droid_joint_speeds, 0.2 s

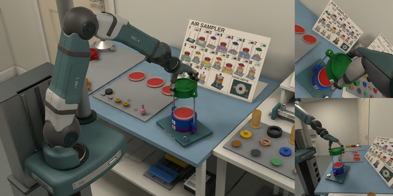R joints -83 15 116 11 0, 110 531 213, 0 2 -100, 12 99 2, 96, tips 15 -6 125, 21 112 120, 4 111 123. Torso joints 670. Base. Camera 965 -517 1085, -59 58 -56, 73 68 -6

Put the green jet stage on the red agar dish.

[0.00, 0.07, 0.03, -0.09, 0.00, 0.10, 0.000, 0.000, 0.000, 0.000, 0.000, 0.000, 0.000, 0.000, 0.000, 0.000, 0.000, 0.000, 0.00]
